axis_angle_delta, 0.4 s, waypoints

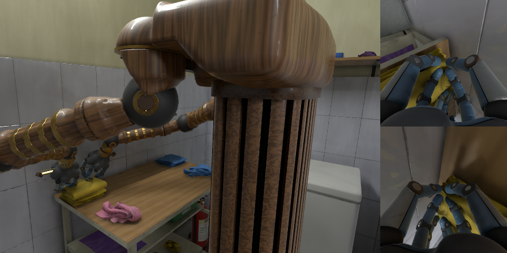R 880 -39 77, 57 18 -80, -72 58 -38, 19, tips 0 -19 179, 18 0 179, -1 20 181, -14 0 179. L 875 97 74, 57 -17 -81, 72 58 38, 16, tips 0 20 179, 22 1 180, 0 -16 180, -18 0 180. Base. Camera -287 607 592, 57 -80 -17, -81 -59 3

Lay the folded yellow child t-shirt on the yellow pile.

right position: 0.0 0.0 0.0; gripper: 4.2; thumb: 0.0 -0.7 0.1; index: 0.9 0.0 -0.1; middle: 0.2 1.5 -0.5; ring: -1.3 0.1 0.1
left position: -0.1 0.0 0.0; gripper: 3.7; thumb: 0.0 0.7 0.0; index: 0.6 -0.1 -0.1; middle: 0.0 -1.3 -0.2; ring: -0.9 0.0 -0.1
base: 0.0 0.0 0.0
